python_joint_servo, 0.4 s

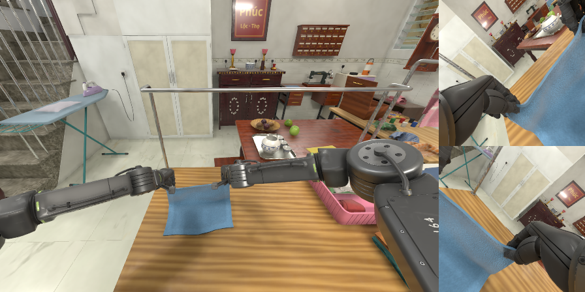R joints 100 21 -120 93 42 -47 89, 620 -22 908, 20 4 -98, 96 21 20, 0, tips 14 35 104, 19 44 106, 6 45 107, -11 38 102, -23 40 92. L joints 82 52 -95 106 36 -52 67, 599 191 908, 21 -2 -98, -97 12 -21, 0, tips 12 -34 106, 19 -43 106, 2 -42 106, -11 -38 102, -23 -40 92. Torso joints 689. Base. Head 0 32. Camera 144 1 1381, 85 0 -53, 0 -100 0
right.servo_j([1.750, 0.362, -2.092, 1.621, 0.734, -0.822, 1.562])
right.gripper.move(0.000)
right.move_thumb(0.014, 0.035, 0.104)
right.move_index(0.019, 0.044, 0.106)
right.move_middle(0.006, 0.045, 0.107)
right.move_ring(-0.011, 0.038, 0.102)
right.move_little(-0.023, 0.040, 0.092)
left.servo_j([1.427, 0.914, -1.663, 1.854, 0.633, -0.914, 1.178])
left.gripper.move(0.000)
left.move_thumb(0.012, -0.034, 0.106)
left.move_index(0.019, -0.043, 0.106)
left.move_middle(0.002, -0.042, 0.106)
left.move_ring(-0.011, -0.038, 0.102)
left.move_little(-0.023, -0.040, 0.092)
torso.move(0.689)
base.move(0.000, 0.000, 0.000)
head.move(0.001, 0.557)

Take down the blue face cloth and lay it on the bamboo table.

right.servo_j([1.681, 0.409, -2.096, 1.712, 0.460, -0.877, 1.729])
right.move_thumb(0.017, 0.068, 0.086)
right.move_index(0.015, 0.021, 0.095)
right.move_middle(0.004, 0.032, 0.100)
left.servo_j([1.314, 0.975, -1.654, 2.006, 0.355, -0.967, 1.372])
left.move_thumb(0.017, -0.072, 0.085)
left.move_index(0.014, -0.021, 0.094)
left.move_middle(0.004, -0.032, 0.100)
torso.move(0.690)
head.move(0.001, 0.559)
